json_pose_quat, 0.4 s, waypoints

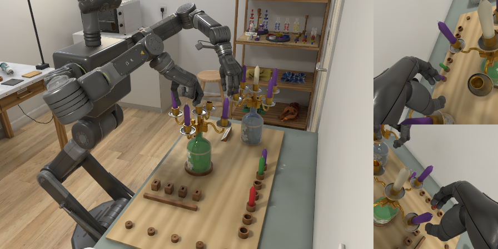R 444 -118 1118, 3 3 -100, 94 34 4, 37, tips 14 20 125, 24 72 126, 6 72 126, -10 41 59, -22 41 54. L 522 131 1071, -1 1 -100, -71 70 1, 32, tips 15 -25 124, 23 -72 125, 6 -71 125, -10 -40 65, -21 -39 59. Base. Camera 805 -1046 1571, -32 82 -48, 93 36 -2
{"right": {"position": [0.444, -0.118, 1.118], "rotation": [0.003, 0.573, 0.819, 0.023], "gripper": 0.037, "thumb": [0.014, 0.020, 0.125], "index": [0.024, 0.072, 0.126], "middle": [0.006, 0.072, 0.126], "ring": [-0.010, 0.041, 0.059], "little": [-0.022, 0.041, 0.054]}, "left": {"position": [0.522, 0.131, 1.071], "rotation": [0.003, 0.385, -0.923, -0.004], "gripper": 0.032, "thumb": [0.015, -0.025, 0.124], "index": [0.023, -0.072, 0.125], "middle": [0.006, -0.071, 0.125], "ring": [-0.010, -0.040, 0.065], "little": [-0.021, -0.039, 0.059]}, "base": [0.000, 0.000, 0.000]}

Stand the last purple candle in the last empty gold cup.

{"right": {"position": [0.431, -0.197, 1.116], "rotation": [0.000, 0.509, 0.860, 0.012], "gripper": 0.045, "thumb": [0.015, 0.016, 0.124], "index": [0.024, 0.077, 0.125], "middle": [0.006, 0.076, 0.126], "ring": [-0.010, 0.041, 0.065], "little": [-0.022, 0.040, 0.058]}, "left": {"position": [0.641, 0.091, 1.020], "rotation": [0.001, 0.519, -0.855, -0.001], "gripper": 0.038, "thumb": [0.015, -0.020, 0.124], "index": [0.023, -0.073, 0.126], "middle": [0.006, -0.073, 0.125], "little": [-0.021, -0.039, 0.060]}}
